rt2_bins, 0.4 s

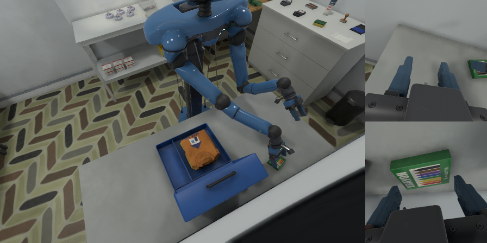R 778 78 823, 50 13 -86, -26 97 0, 93. L 651 300 956, 82 8 -57, 10 -100 0, 46. Base. Camera 862 -534 1823, -52 20 -83, 46 88 -8

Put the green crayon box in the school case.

0 129 128 124 128 128 128 3 128 128 128 128 128 128 131 128 128 128
